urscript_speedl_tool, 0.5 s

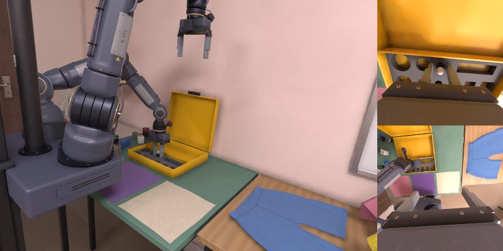R 12 -35 877, 0 100 0, 80 0 -60, 110. L -121 462 1068, 1 100 0, 80 0 -60, 34. Base. Camera 502, 2 27 96, 100 -8 0

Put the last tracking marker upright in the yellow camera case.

speedl(in_tool([0.000, 0.000, 0.000, 0.00, 0.00, 0.00]), a=5) # right
rq_move(0) # right
speedl(in_tool([0.000, -0.002, -0.052, 0.00, 0.00, 0.00]), a=5) # left
rq_move(176) # left
set_base([0.000, 0.000, 0.000])
